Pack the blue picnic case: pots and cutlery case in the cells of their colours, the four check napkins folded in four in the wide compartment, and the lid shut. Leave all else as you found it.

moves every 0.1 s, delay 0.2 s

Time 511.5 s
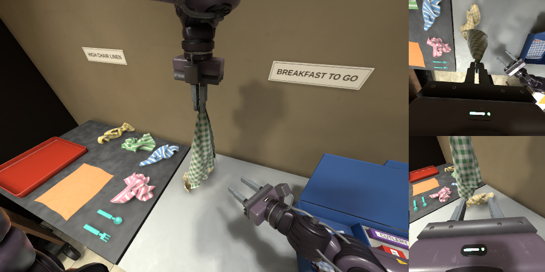C541 R527610314445531577581501558051e630563229 L496550335500600500594500466008e447488273 E512540

hold
hold
R499499499
hold
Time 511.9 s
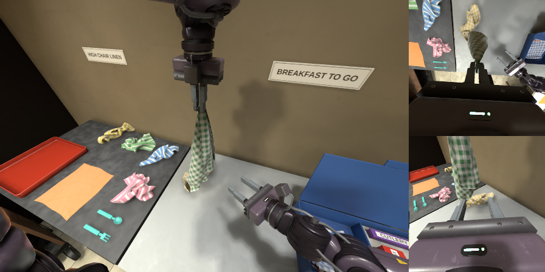C541 R527610314445531577581501558051e630563229 L496551335500600500594500466008e447488273 E512540

hold
hold
hold
hold
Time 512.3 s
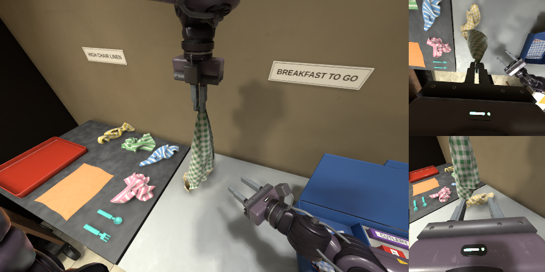C541 R527610314445531577581501558051e630563229 L496551335500600500594500466008e447488273 E512540

hold
hold
hold
hold
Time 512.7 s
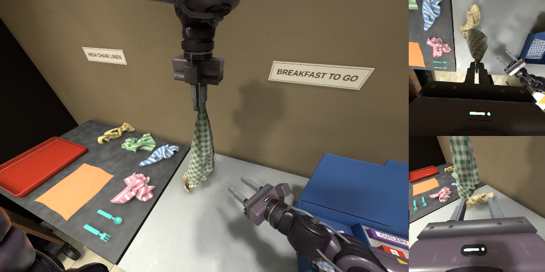C541 R527610314445531577581501558051e630563229 L496551335500600500594500466008e447488273 E512540

hold
hold
hold
hold
